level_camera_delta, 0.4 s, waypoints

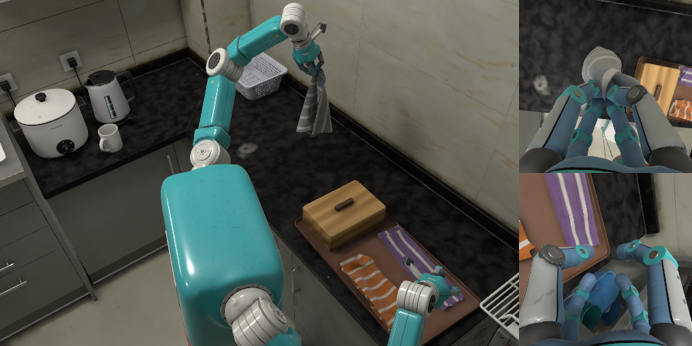R 399 1098 692, 53 64 55, 83 -26 -49, 36, tips 0 -25 123, 24 0 123, 0 25 123, -25 0 123. L 116 802 1293, 30 93 22, 95 -28 -9, 0, tips 0 5 122, 6 0 123, 0 -6 125, -4 0 126. Base. Camera 1259, -5 69 72, 100 7 0

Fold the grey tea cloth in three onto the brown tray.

R500500500500500500501t500500500i500500500m500500500r500500500 Lt500467469i459500451m500544445r547500442 B500500500
